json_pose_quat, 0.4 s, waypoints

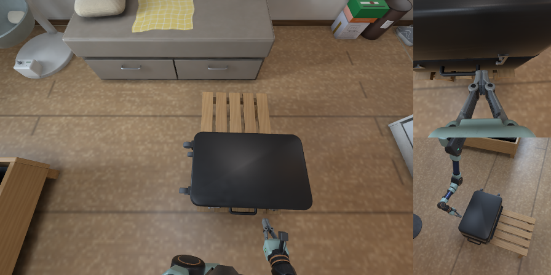R 364 -187 451, 48 52 -71, 73 -68 -1, 0. Base. Camera 237 42 1210, 24 27 -93, 75 -66 0
{"arm": {"position": [0.364, -0.187, 0.451], "rotation": [0.156, -0.847, -0.367, -0.351], "gripper": 0.000}, "base": [0.000, 0.000, 0.000]}

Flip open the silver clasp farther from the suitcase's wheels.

{"arm": {"position": [0.373, -0.195, 0.451], "rotation": [0.150, -0.851, -0.364, -0.348]}}
